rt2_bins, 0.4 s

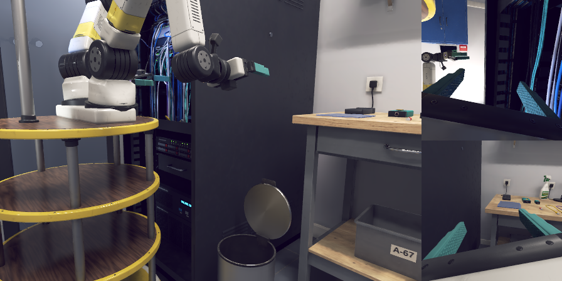R 369 -480 1040, 98 17 -7, 18 -94 28, 110. L 399 71 1052, 28 -96 -7, 94 26 20, 110. Camera -313 -1053 988, 67 73 -16, 74 -68 1

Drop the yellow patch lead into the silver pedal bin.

0 128 128 128 128 128 128 0 128 130 125 133 126 128 19
